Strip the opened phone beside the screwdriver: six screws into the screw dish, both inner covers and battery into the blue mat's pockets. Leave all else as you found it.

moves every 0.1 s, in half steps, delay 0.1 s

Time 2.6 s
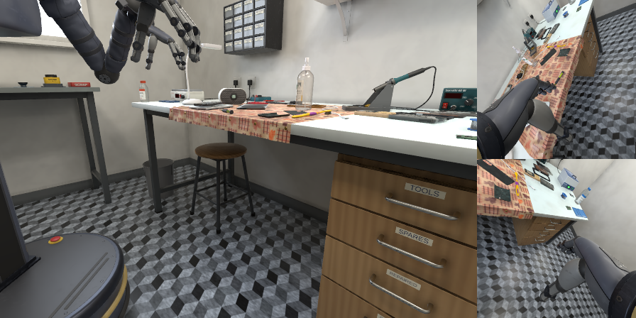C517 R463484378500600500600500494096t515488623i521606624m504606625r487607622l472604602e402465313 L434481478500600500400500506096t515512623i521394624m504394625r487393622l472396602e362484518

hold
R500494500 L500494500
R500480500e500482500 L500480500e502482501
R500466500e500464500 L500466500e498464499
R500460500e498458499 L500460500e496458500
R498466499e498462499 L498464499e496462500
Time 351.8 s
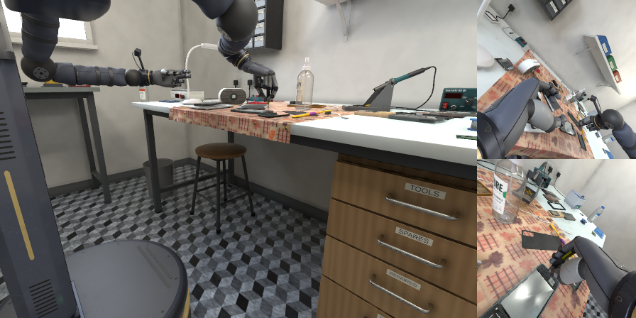C517 R524508473519598503592483465002t517538624i524557626m506554624r490543557l479541552e498462401 L441486519585500447447500415035t515478624i524428625m506428625r490460566l478461559e330483471

hold
hold
hold
Rt499511496i498493497m500496498r500500499
Rt499510497i499493498
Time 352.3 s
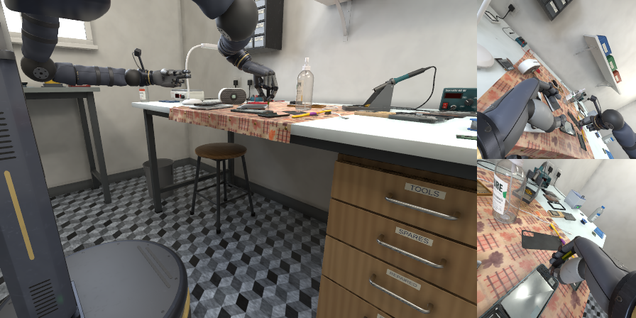C517 R524508473519598503592483465002t517538624i524557626m505554624r490543556l478542551e498462400 L441486519585500447447500415035t515478624i524428625m506428625r490460566l478461559e330483471

Rt499509497i499494498m500496499
hold
Rt499508497m500496499
Rt499507497m501497498
Rt499506498i498495499m501498499
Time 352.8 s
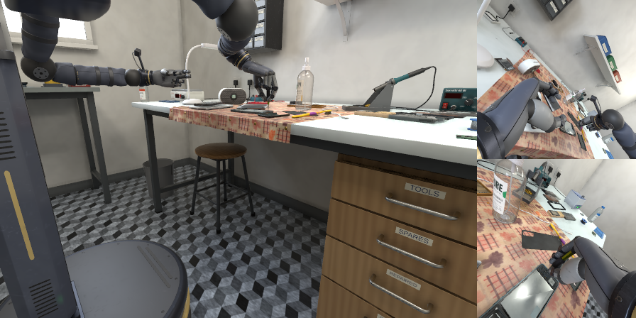C517 R524508473519598503592483465003t517538624i525557626m506554625r490543556l478542551e498462400 L441486519585500447447500415035t515478624i524428625m506428625r490460566l478461559e330483471

Rt499507498i498495498m500497499r500500501
Rt499511497i498493498m500495498
Ri498493497
Rm500496498r499500499
Rt499509497i499494498
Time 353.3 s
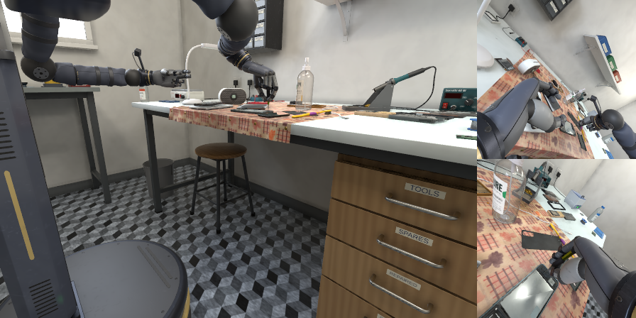C517 R524508473519598503592483465003t517538624i524557626m506554625r490543557l478542551e498462400 L441486519585500447447500415035t515478624i524428625m506428625r490460566l478461559e330483471

Rt499507498m500497499
Ri499495498
Rt499506498m500498499r500500501l501499501
Rt499505498
Ri498496499r500500502l501499502
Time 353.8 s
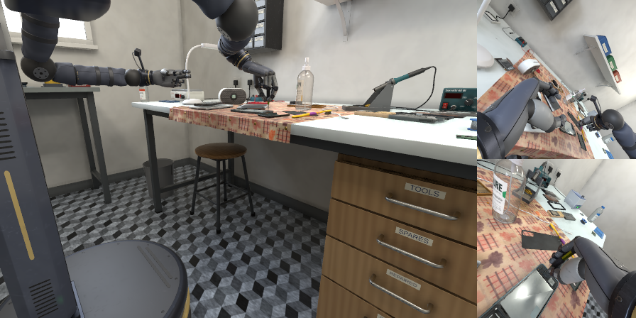C517 R524508473519598503592483465003t517537624i525557626m506554625r489543556l478542551e498462400 L441486519585500447447500415035t515478624i524428625m506428625r490460566l478461559e330483471

Rt499507498i498495499m500497499
Rt500511497i498493498m500496498
Rt500513496i498492497m500495498r500500499l500500499
Rt500512496l500501498
Rt499509497i499494498m500496499r500501498
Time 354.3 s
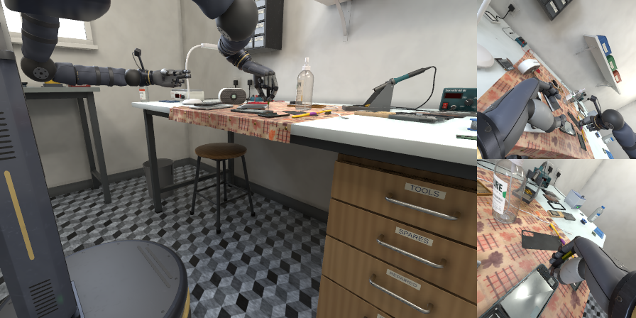C517 R524508473519598503592483465003t517538624i524557626m506554625r490542558l478541552e498462400 L441486519585500447447500415035t515478624i524428625m506428625r490460566l478461559e330483471

Rt499507498m500497499
Ri499495498
Rt499506498m500498499
Rt499505498i498496498r500499501l501499501
Rt499504499i498496499r500499502l501499502
Rt499506498
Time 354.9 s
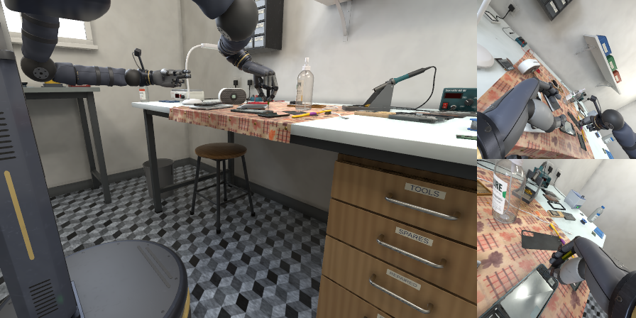C517 R524508473519598503592483465003t517537624i524557626m506554625r490543556l478542551e498462400 L441486519585500447447500415035t515478624i524428625m506428625r490460566l478461559e330483471

Rt500510497i498493498m500496498
Rt500511496r500500499l500500499
R502520497t500510497r500501498
Rt499509497l500501498
hold
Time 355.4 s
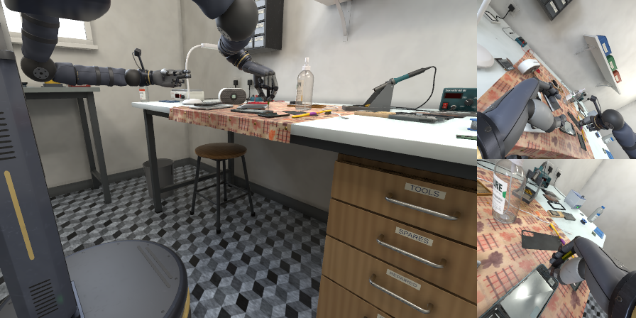C517 R524508473519598503592483465003t517537624i524557626m506554625r490542557l478541552e498462400 L441486519585500447447500415035t515478624i524428625m506428625r490460566l478461559e330483471

Ri499494498m500497499
hold
hold
Rt499508498
hold
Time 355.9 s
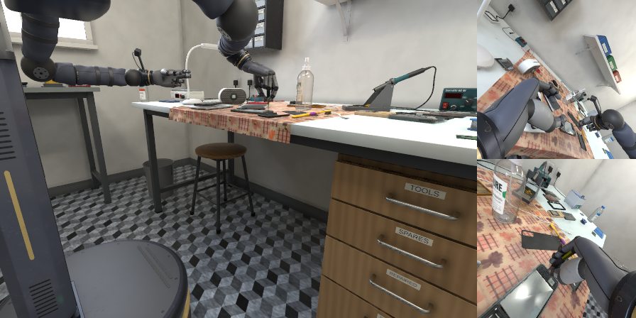C517 R524508473519598503592483465003t517537624i524557626m506554625r490543556l478542551e498462400 L441486519585500447447500415035t515478624i524428625m506428625r490460566l478461559e330483471

Rt499507498
Ri499495498m500498499l500500501
Rt499505498r500499501
Ri499496499r500499502l501499502
hold
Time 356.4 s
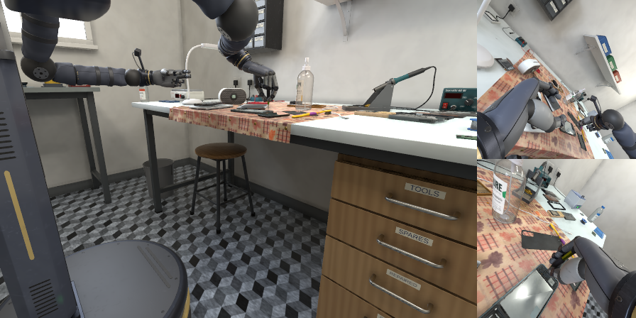C517 R524508473519598503592483465003t517537624i525557626m506554625r490543557l478542551e498462400 L441486519585500447447500415035t515478624i524428625m506428625r490460566l478461559e330483471

Rt500509497i498495498m500497499
Rt500511497i498494498m500496499r500500499
Rr500501498l500501499
Ri498493498m499496498
Rt500510497l500501498
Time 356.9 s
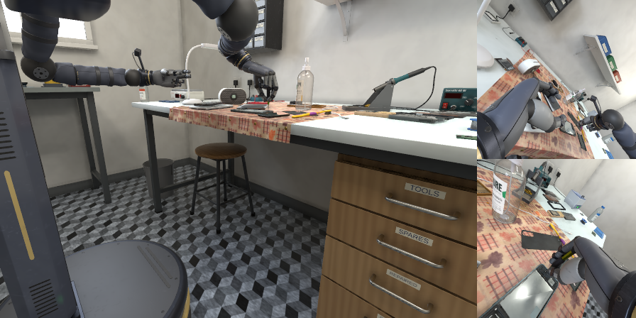C517 R524508473519598503592483465003t517537624i524557626m507554625r490542558l478541553e498462400 L441486519585500447447500415035t515478624i524428625m506428625r490460566l478461559e330483471

R502522497t500507498i499495498m500498499l500500499
Rt500505498
Rt499504499i499496499r500499501l501499502
Rr500499502
R502520497t499507498i499495498
